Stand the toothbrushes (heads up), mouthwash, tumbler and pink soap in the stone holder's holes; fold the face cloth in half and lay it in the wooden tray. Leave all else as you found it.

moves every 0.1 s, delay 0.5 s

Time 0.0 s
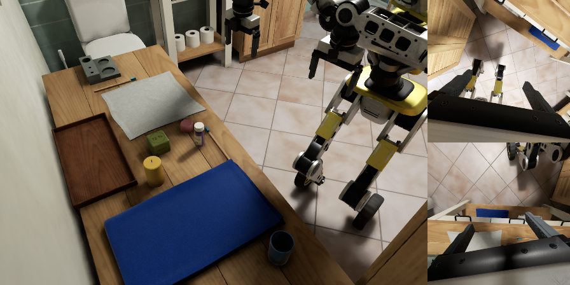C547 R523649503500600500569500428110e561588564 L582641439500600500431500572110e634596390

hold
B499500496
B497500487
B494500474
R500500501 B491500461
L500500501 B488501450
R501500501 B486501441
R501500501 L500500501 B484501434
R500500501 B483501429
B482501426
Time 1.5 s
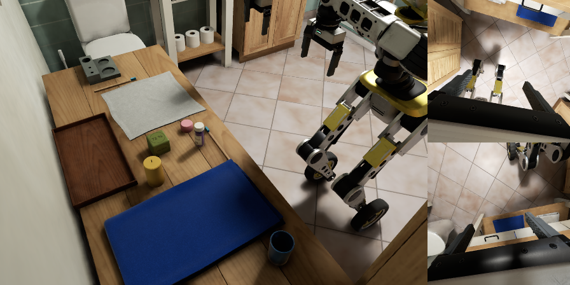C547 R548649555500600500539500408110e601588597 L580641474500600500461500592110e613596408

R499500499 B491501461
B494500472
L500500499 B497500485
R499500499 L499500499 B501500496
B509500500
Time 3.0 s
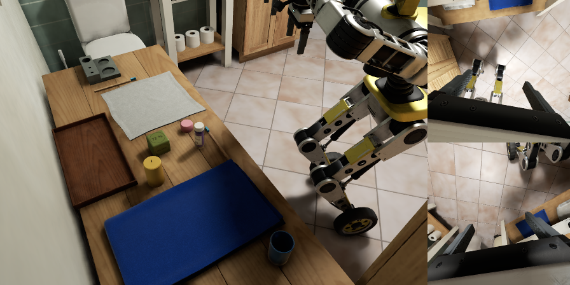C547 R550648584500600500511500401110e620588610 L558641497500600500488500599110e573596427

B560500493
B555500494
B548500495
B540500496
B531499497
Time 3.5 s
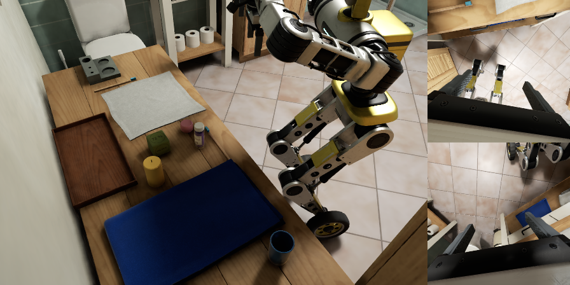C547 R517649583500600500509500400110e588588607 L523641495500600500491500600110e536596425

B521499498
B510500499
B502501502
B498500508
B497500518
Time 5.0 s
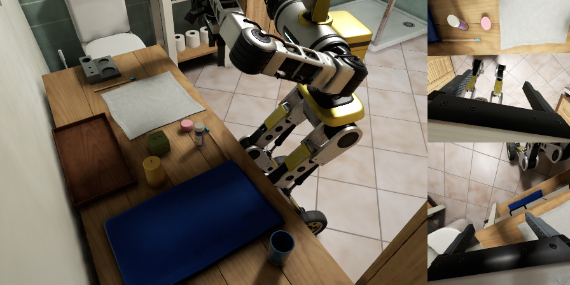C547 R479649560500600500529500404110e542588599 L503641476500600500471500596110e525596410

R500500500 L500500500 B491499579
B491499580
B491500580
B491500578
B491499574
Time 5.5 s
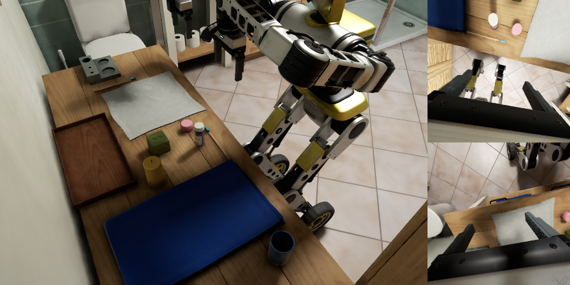C547 R467649528500600500556500417110e517588584 L514641454500600500444500583110e553596398

B492499571
B492499567
B493500561
B494500555
B495500548
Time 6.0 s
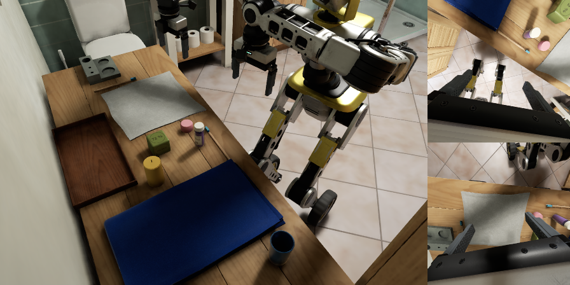C547 R464649496500600500576500435110e496587560 L530641437500600500424500565110e586596394

B495500540
B496500532
R500500501 B497500524
R499500501 L499500500 B498500515
L499500501 B499500506
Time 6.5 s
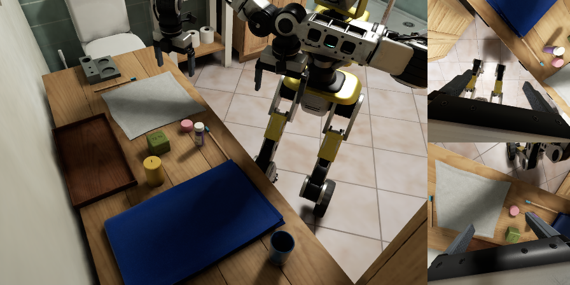C547 R470649467500600500589500455110e485587539 L547641427500600500411500545110e611596397

hold
hold
hold
R494503507501502500500
R486507515503504499500
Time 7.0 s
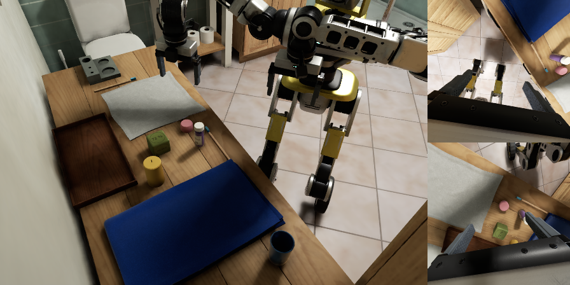C547 R472649461500600500592500461110e483588532 L552641425500600500408500539110e619596400

R476511525505507498500
R468515534506511498500
R463518539506513498500e503505512
R461519541505513498487e503503509
R461519542503513498500e503503509
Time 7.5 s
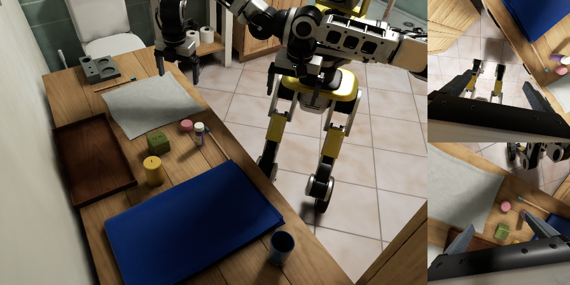C547 R468651465501600503590500457110e483589533 L552641425500600500408500539110e619596400

R461519542502513499460
R461519542501514500468
R461520542499514501466
R460520542498513503500
R460519541497513505488
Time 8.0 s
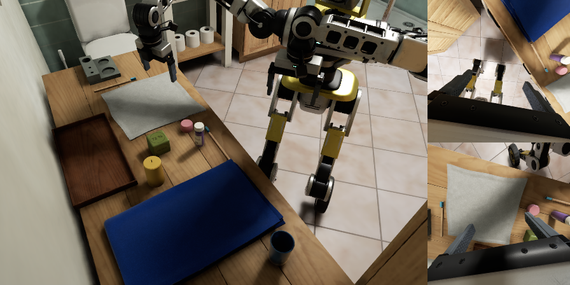C547 R447661487508599510577500436082e484593539 L552641425500600500408500539110e619596400

R461519541496512506500
R462519540495511507500
R466517535496510508500
R473513528497507508500
R482508518498505506500
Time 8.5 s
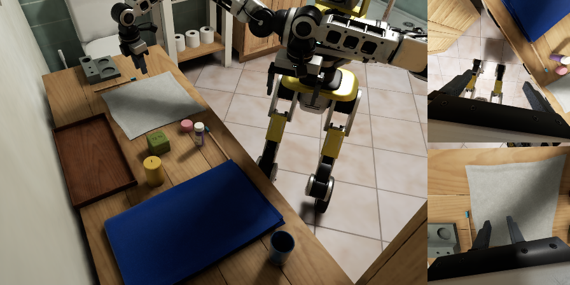C547 R428671508507600505560500420024e483598543 L552641425500600500408500539110e619596400

R489504510499503503500
R495502505
R498500502500500501500
R500500500
hold
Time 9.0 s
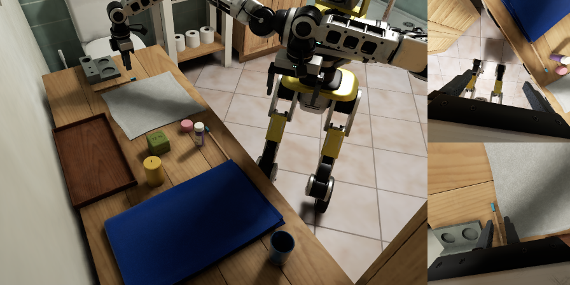C547 R412679525495600497547500412024e482604545 L552641425500600500408500539110e619596400

hold
hold
R491502495497500505500
R481506490494500511500
R471512484490500518500
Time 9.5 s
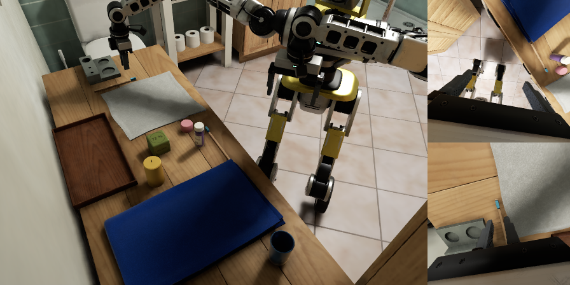C547 R411679526494600497546500411024e481605545 L552641425500600500408500539110e619596400

R465517479488500522500
R468522481490500520500
R475525486492500515500
R486525492495500509500
R494521497498500505500
R498514499
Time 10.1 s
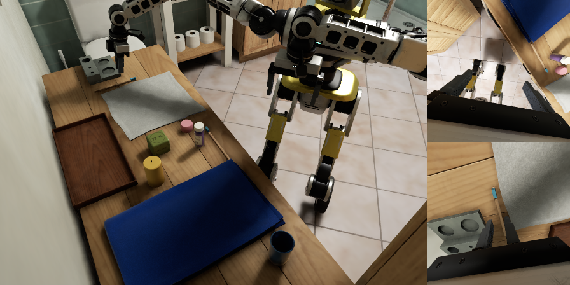C547 R399684520470594484546500411024e481608547 L552641425500600500408500539110e619596400

R499507500
R500503500
R500502500500500500476
hold
hold
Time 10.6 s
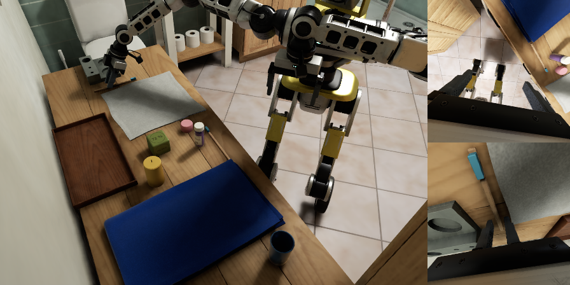C547 R392695515456587477546500411024e478615545 L552641425500600500408500539110e619596400

hold
hold
hold
R500496500
R500488500
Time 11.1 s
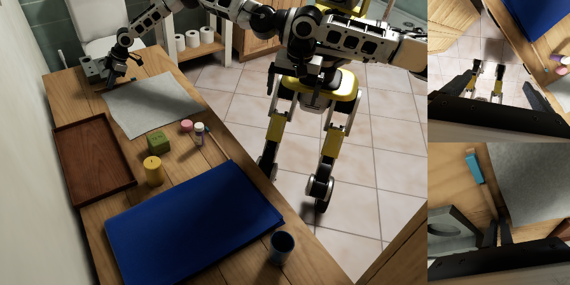C547 R392696516455586477546500411008e478616545 L552641425500600500408500539110e619596400

R500477500
R500471500501499500500
R499473500505495498500e501489498
R499479501510489496500
R498489502516481495500
R497497503521474494500
R498500505524471493500
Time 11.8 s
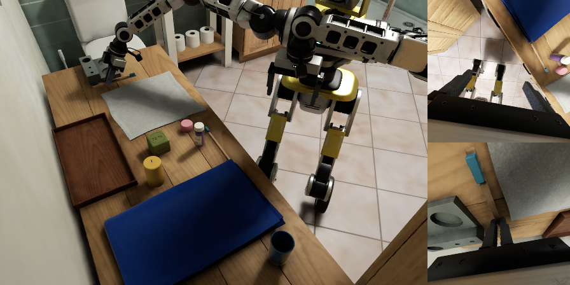C547 R392687515455587477547501411008e480612546 L552641425500600500408500539110e619596400

R498498507524471494500
R498494507524471496500
R497492508524471497500
R496490509525471498500
R496489509525471499500
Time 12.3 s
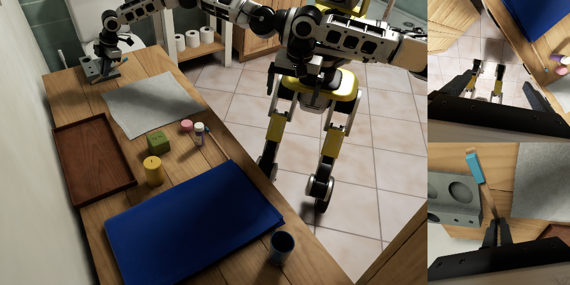C547 R391682517471595493578519440008e475616539 L552641425500600500408500539110e619596400

R495487509526470499500
R494486510526471500500
R493486510526472502500
R492486511527472504500
R490487511527473506500
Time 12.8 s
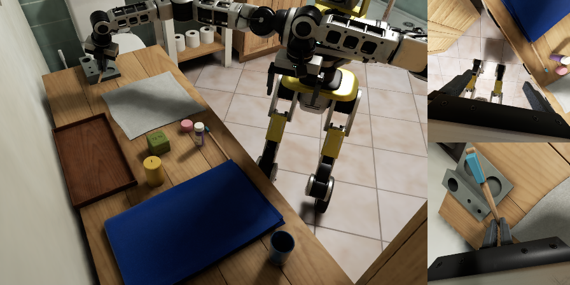C547 R389677521473594522596528502008e472623533 L552641425500600500408500539110e619596400

R489489511526474507500
R489492510522478508500
R491496508518482509500
R494498505512488507500
R496499503506494504500
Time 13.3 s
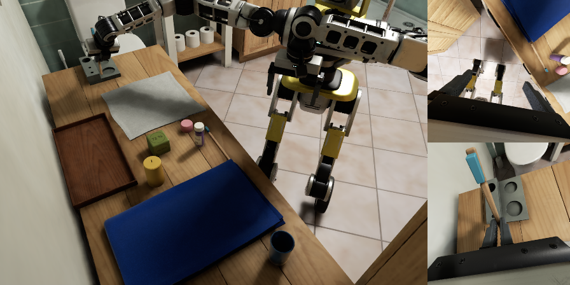C547 R385669527449573546577514563008e474615537 L552641425500600500408500539110e619596400

R498500501502498502500
hold
R500500500500500500500
hold
hold
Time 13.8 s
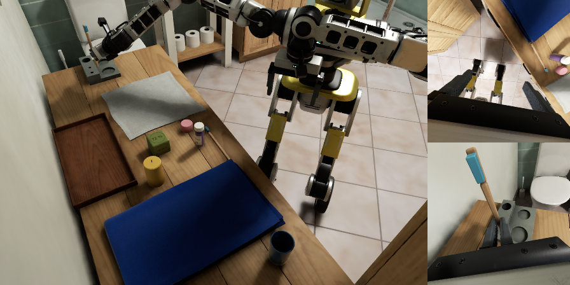C547 R381667531427551546554500584008e477608539 L552641425500600500408500539110e619596400

R495500503
R489500507
R483503510
R479505511
R482506510
R487508507
R493506504
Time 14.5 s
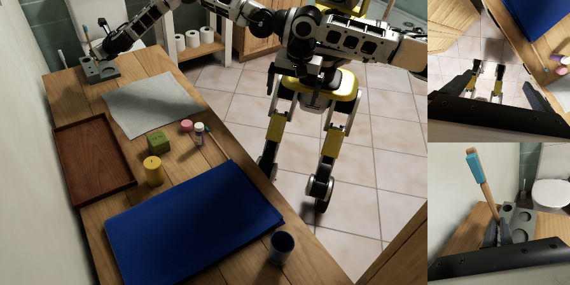C547 R378667533427550546554500584008e476610538 L552641425500600500408500539110e619596400

R497504501
hold
hold
hold
R501501500
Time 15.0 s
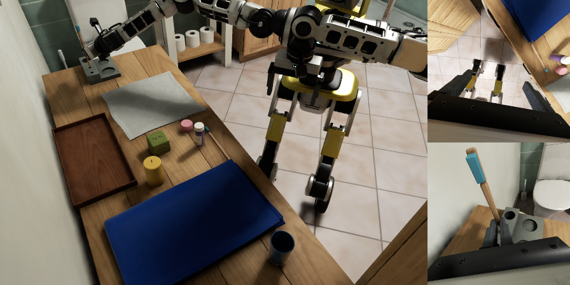C547 R370670537427550546554500584008e474618536 L552641425500600500408500539110e619596400

R501503500
R500505500
R500506500
R500505500
R500505500
R500505500
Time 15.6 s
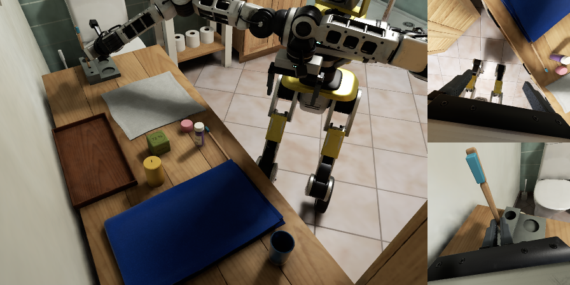C547 R370672537427550546554500584008e473619536 L552641425500600500408500539110e619596400

R500506500
R500505500
R500505500
R500505500
R500505500
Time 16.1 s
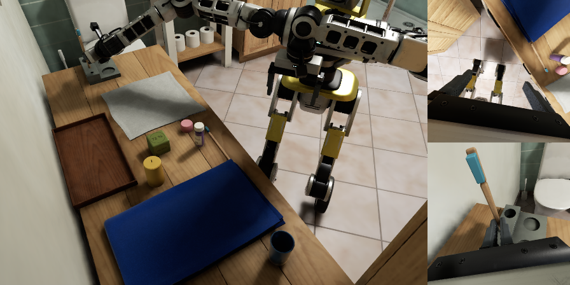C547 R370674537427550546554500584008e473620535 L552641425500600500408500539110e619596400

R500505500
R500506500
R500506500
R500505500
R500503500
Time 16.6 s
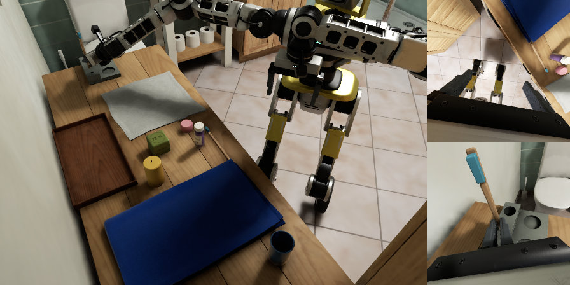C547 R370677537427550546554500584008e473622534 L552641425500600500408500539110e619596400

hold
hold
hold
R500500500500500500512 L509503494
R501499499 L519507486500500499500
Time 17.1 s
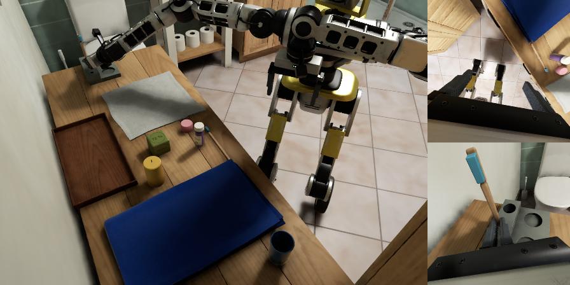C547 R370680537427550546554500584008e472624534 L552641425500600500408500539110e619596400

R508494495 L533511476499501498500
R516490489500499500500 L544515469499501497494
R528487476500497499500 L551517464499501497500
R536487463500494498500 L553518463500501498463e556516491
R540491455499491498500 L552518463500501499500e557515497
R540496450498489497500 L552517464500501499466e555516502
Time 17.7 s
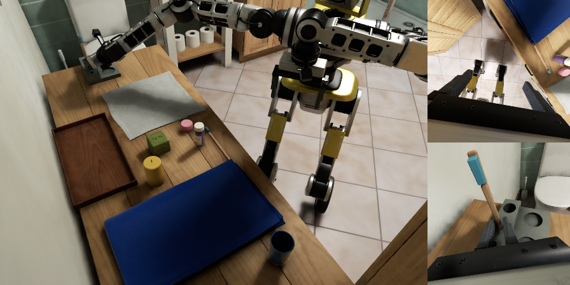C547 R371680537427550546554500584020e473622535 L558643421501600500408501539110e627598396

R540499447499488496500e505490506 L551517464500500500500e554518507
R540499446499487497500e503496504 L550517464500499501500e552518511
R540499446499486497500e501499502 L544516469501499501500
R541500446499486496504 L536513475501499502500
R541500446499485496500 L524508483500499502500
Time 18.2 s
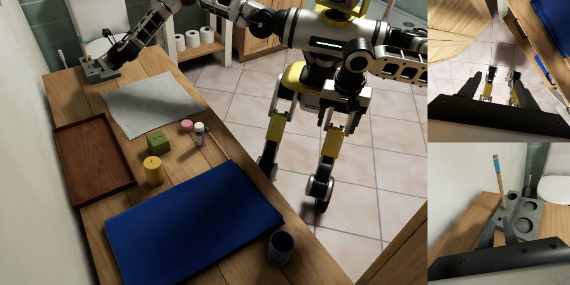C547 R388674519423552537544500590020e477607539 L586652401504600499409504541057e658608393

R542500446499485497510 L514504490500499501500
R542501446499485497500 L505501496
R543501447499485497508 L501500499
R543500448500485498500 L500500500
R543500448500485498509
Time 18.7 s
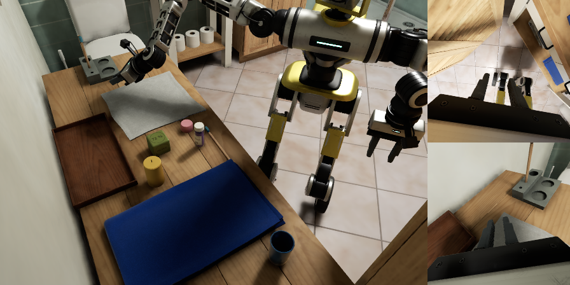C547 R411673489420558516520499598024e477607539 L610661384501600500408500540040e680616399

R544500449500485498500
R544499450500485498508
R544499450500485499500
R545499450499485499507e503544457
R546499450499485499500
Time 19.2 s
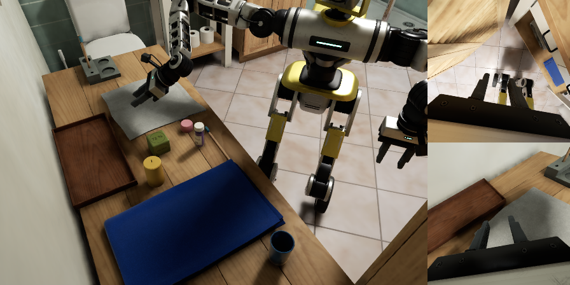C547 R435673460421562493491499600050e472625532 L612661382500600500408500539040e681616400

R546499450500485500508
R546500450500485500500
R547499451499485500508
R547498452499485500500
R547498452499485500503
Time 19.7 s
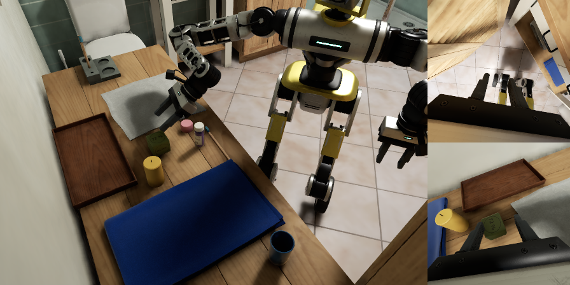C547 R459673432429564471463501593065e472651511 L612661382500600500408500539040e681616400

R548499451498484501500
R548499451498484502500
R548498452498485502500
R548498452497485501500
R548498452497485501500
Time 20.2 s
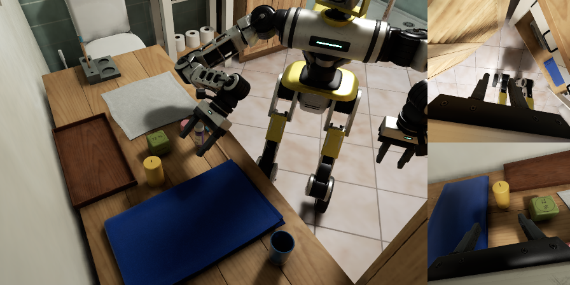C547 R485672405439564452438501579084e481662484 L612661382500600500408500539040e681616400

R547499452496485502500
R548499452495485502500
R547499454495486502500
R541499459496487502500
R533500466496489501500
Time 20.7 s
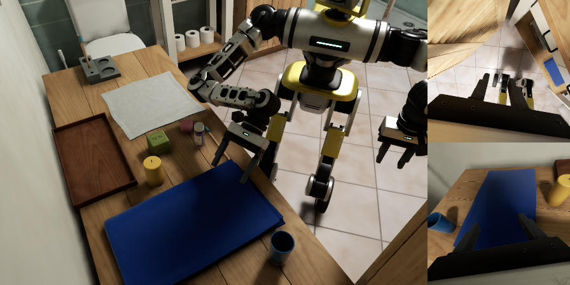C547 R515671375455559433417500556084e494662463 L612661382500600500408500539040e681616400

R522500477496493501500
R512500487498496500500
R504500494499498500500
hold
R500501500
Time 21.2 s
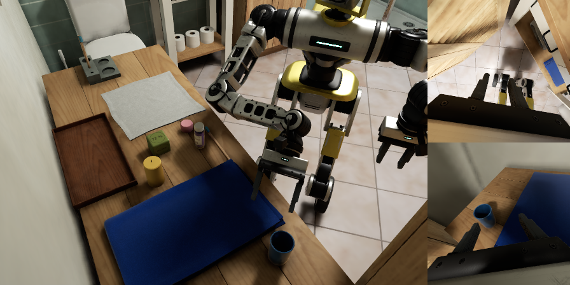C547 R538670351471552420406500534084e509659449 L612661382500600500408500539040e681616400

hold
hold
R498504496
R496509491
R495515486
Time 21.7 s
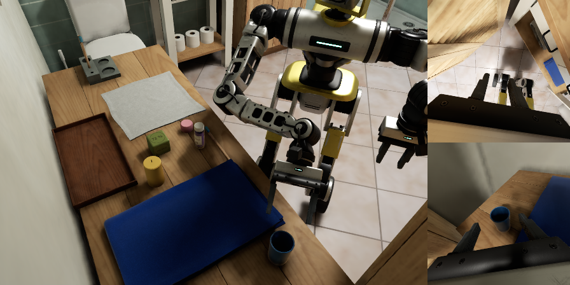C547 R542670348474550417405499530084e511658447 L612661382500600500408500539040e681616400

R494519482
R493520481
R494519481
R495516484
R496512487
R497507492
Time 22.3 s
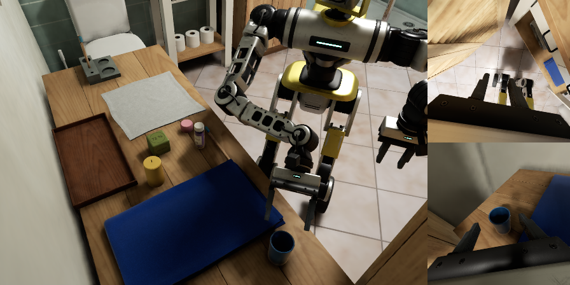C547 R540676342474550418405500530084e514658446 L612661382500600500408500539040e681616400

R499504496
hold
hold
R500500500500500499462
hold
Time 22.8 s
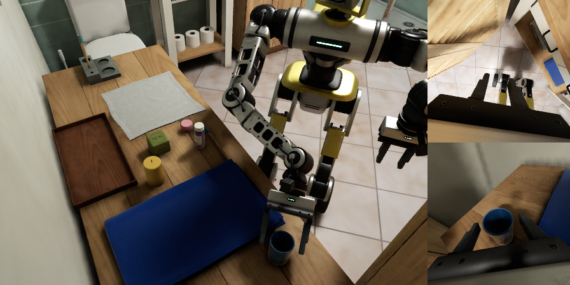C547 R537684334474550417405500530084e519658444 L612661382500600500408500539040e681616400

R500500500500500500500
R500500500
hold
hold
R500495500
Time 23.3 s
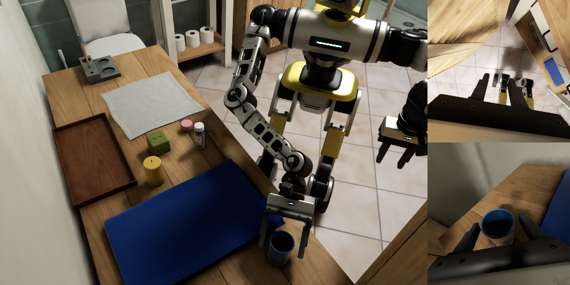C547 R537684333474550417405500530070e519658444 L612661382500600500408500539040e681616400

R500488500
R500478500
R500471500
R500465500
R500462500
R500454500
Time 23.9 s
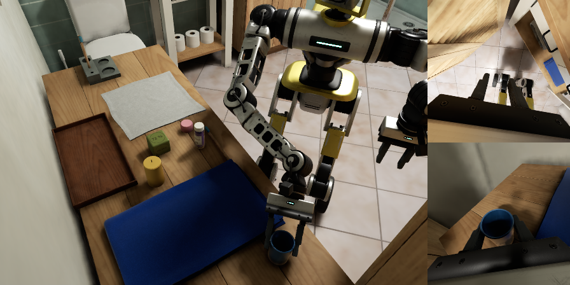C547 R537682333474550417405500530056e519657443 L612661382500600500408500539040e681616400

R500447500
R500450500
R500459500
R500473499
R500484499
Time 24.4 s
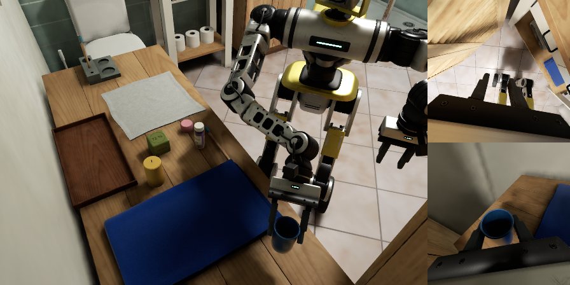C547 R537659334474550417405500530056e516649441 L612661382500600500408500539040e681616400

R500493500
hold
hold
hold
B497500497
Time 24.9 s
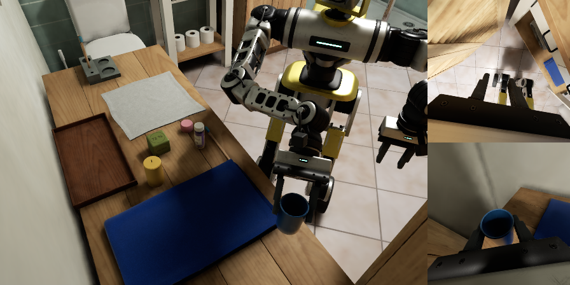C547 R537643333474550418405500530056e517638438 L612661382500600500408500539040e681616400

B490500490
B480500480
R500498501 B468501470
R499498501 L499499501 B458502461
B450502453
B444502446
